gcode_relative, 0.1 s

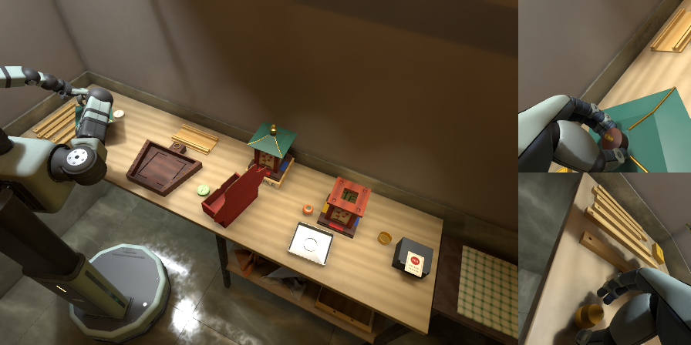R 422 87 31, 0 1 -100, 77 64 0, 45, tips 13 11 104, 19 68 105, 5 68 105, -8 34 56. L 599 109 198, -10 -15 -98, -84 55 0, 21, tips 13 -21 105, 20 -55 105, 5 -55 105, -8 -36 47. Base. Camera -472 -792 1204, 61 4 -79, 11 -99 3

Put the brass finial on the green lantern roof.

T1 G91 G1 X-0.1 Y0.1 Z-5.7 A0.0 B0.0 C0.0 S45.1
T2 G91 G1 X0.0 Y0.0 Z0.0 A0.0 B0.0 C0.0 S6.6
